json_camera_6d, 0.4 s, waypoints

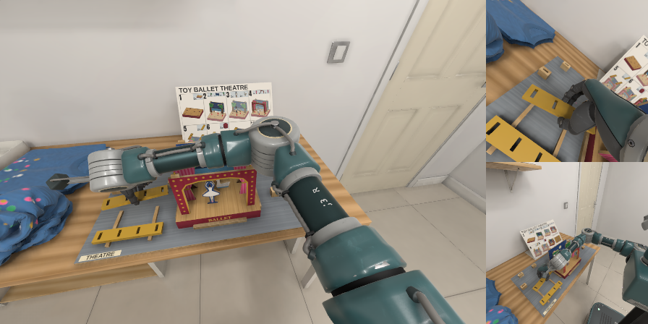R -323 101 537, -11 76 64, -32 -64 70, 29, tips 15 24 124, 24 68 125, 7 68 125, -10 42 57, -22 41 51. Base. Head -17 40. Camera 499, 0 -77 -64
{"arm": {"position": [-0.323, 0.101, 0.537], "rotation": [-0.942, 0.125, -0.310, -0.315, -0.640, 0.701], "gripper": 0.029, "thumb": [0.015, 0.024, 0.124], "index": [0.024, 0.068, 0.125], "middle": [0.007, 0.068, 0.125], "ring": [-0.010, 0.042, 0.057], "little": [-0.022, 0.041, 0.051]}, "base": [0.000, 0.000, 0.000], "head": [-0.296, 0.692]}

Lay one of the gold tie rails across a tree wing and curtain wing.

{"arm": {"position": [-0.305, 0.033, 0.545], "rotation": [-0.801, 0.298, -0.520, -0.589, -0.548, 0.593], "gripper": 0.014, "thumb": [0.017, 0.039, 0.121], "index": [0.023, 0.060, 0.123], "middle": [0.006, 0.062, 0.123], "ring": [-0.011, 0.043, 0.056], "little": [-0.022, 0.041, 0.051]}, "base": [0.000, 0.000, 0.000], "head": [-0.294, 0.692]}
